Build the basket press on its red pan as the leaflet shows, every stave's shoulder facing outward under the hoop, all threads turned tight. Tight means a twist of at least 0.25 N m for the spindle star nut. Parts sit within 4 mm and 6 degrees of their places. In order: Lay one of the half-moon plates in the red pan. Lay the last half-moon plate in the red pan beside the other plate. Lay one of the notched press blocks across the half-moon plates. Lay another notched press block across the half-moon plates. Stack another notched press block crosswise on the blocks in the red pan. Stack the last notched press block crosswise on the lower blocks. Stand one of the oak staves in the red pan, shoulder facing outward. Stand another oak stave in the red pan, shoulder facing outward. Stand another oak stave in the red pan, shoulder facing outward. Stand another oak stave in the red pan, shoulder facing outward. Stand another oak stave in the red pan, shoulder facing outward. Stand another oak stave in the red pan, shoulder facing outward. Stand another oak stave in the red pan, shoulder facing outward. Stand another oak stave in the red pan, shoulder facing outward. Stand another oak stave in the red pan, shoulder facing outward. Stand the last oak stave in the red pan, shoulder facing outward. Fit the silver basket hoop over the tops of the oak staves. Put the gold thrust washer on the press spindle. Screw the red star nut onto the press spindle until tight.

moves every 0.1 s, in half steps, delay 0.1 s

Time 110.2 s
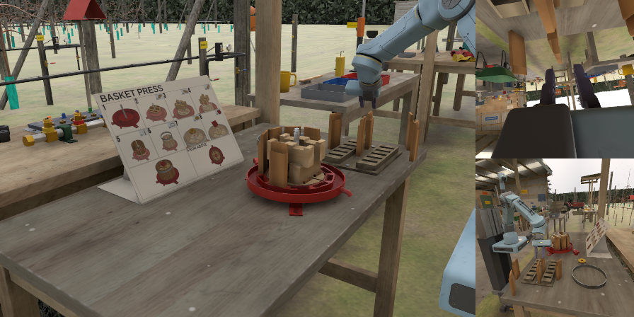C519 R615576603529581551413500549027e633498513

R499536507
R495524506
hold
R497502500
hold
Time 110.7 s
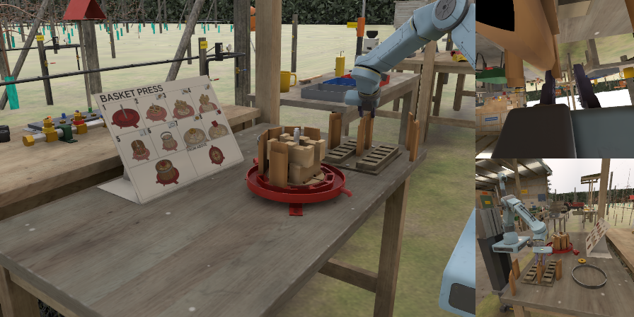C519 R615583604529581551413500549027e632501515

R500500500500500500473
hold
hold
hold
hold
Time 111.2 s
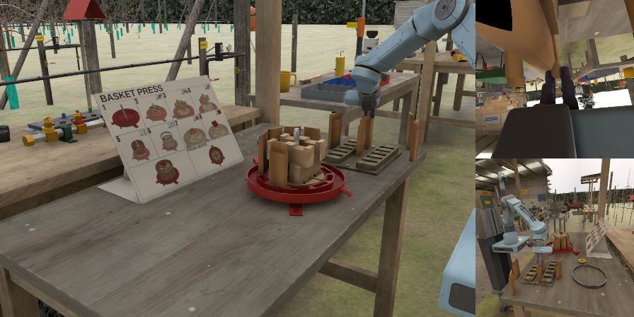C519 R615583604529581551413500549008e632501515

hold
hold
hold
hold
hold
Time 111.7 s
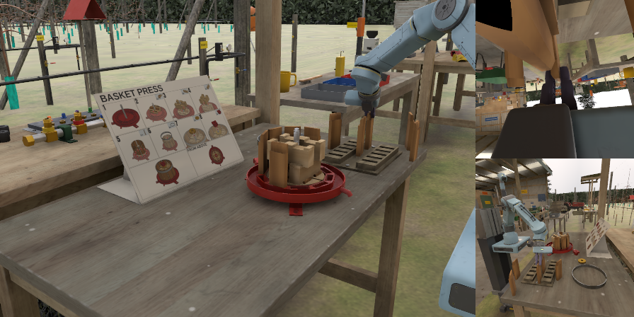C519 R615583604528581551413500549008e632501515

hold
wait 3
R500476500
R500448500
R500416500e514470478
R500400500e514466475
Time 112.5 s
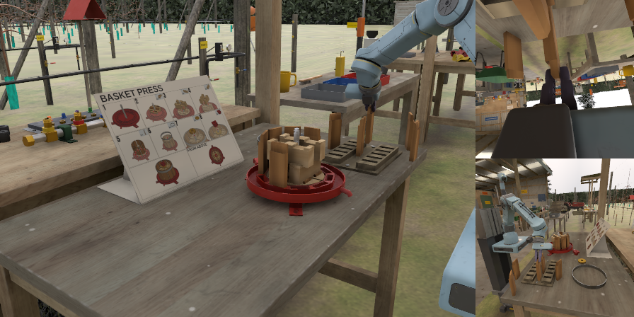C519 R615573604528581551413500549008e633497512

R500388500e508464473
R499390499e504468474
R497390497500502500500
R494394489500504500500
R472426459500512500500
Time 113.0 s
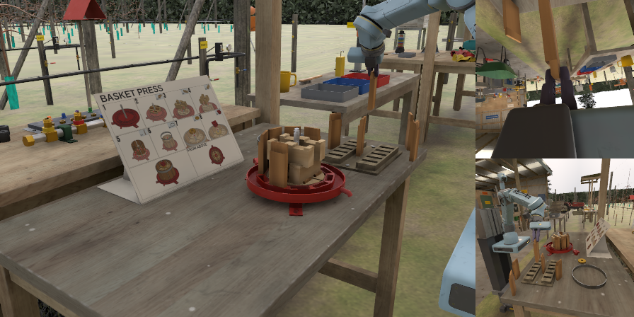C519 R613541602529581551414499551008e634489505

R453458429500520500500
R441482410500524500500
R439494406500526500500
R439502406499528499500e462478461
R438502404499528499500e464482465
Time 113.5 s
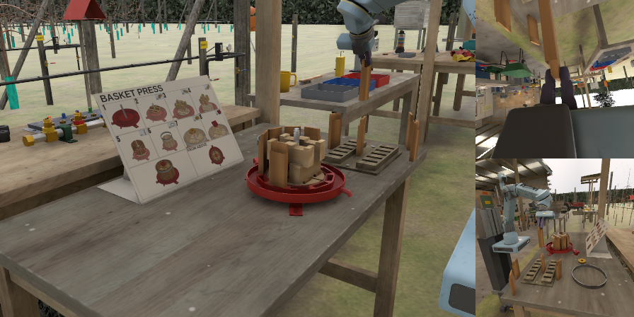C519 R599538581539581544426499567008e624480493

R438502404500528500500
R438502404500526500500
R439502406499526499500
R438500404499526499500
R436502403500528500500
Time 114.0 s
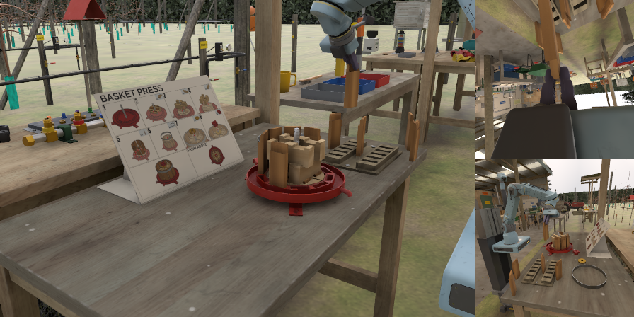C519 R582538555549581532445500583008e613476483

R439502406500528500500
R438500407500526500500e463504481
R435500405500526500500
R436502403500526500500
R438502404499526499500
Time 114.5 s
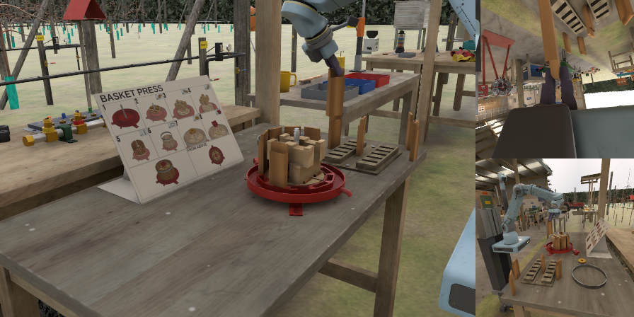C519 R565538529555581520467499594008e603476476

R436500406499526499500
R438500407500526500500
R436500403500528500500
R439504406500526500500e459516485
R443522414499524501500
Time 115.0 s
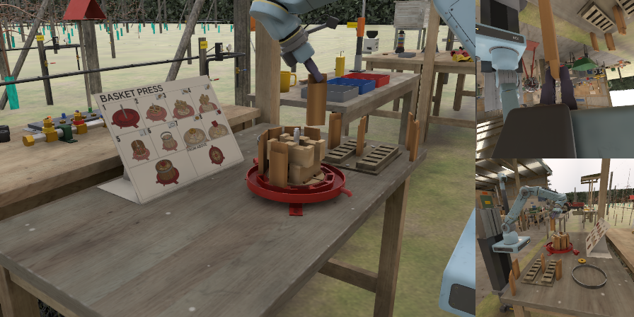C519 R548538504558581506491499600008e591480470

R450542426499522501500
R470572455
R489598482500504500500
R501608499
R501602501
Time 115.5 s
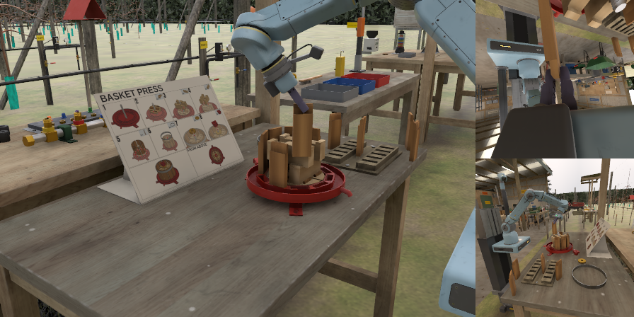C519 R541558493559581500501499600008e584487473

R500578500
R500552500
R500528500
hold
hold
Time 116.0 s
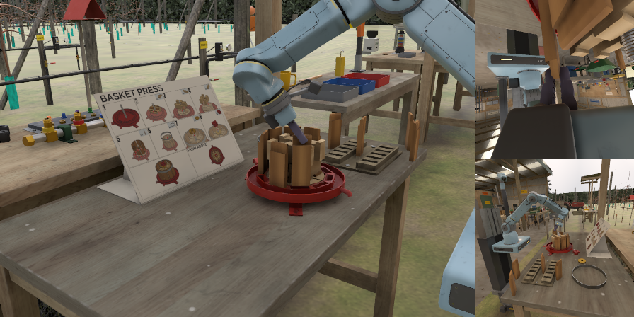C519 R541571493558581500501499600008e581492476

hold
hold
R501508511499500499500e499510513
R500516518e497518519
R499522516
R499522504
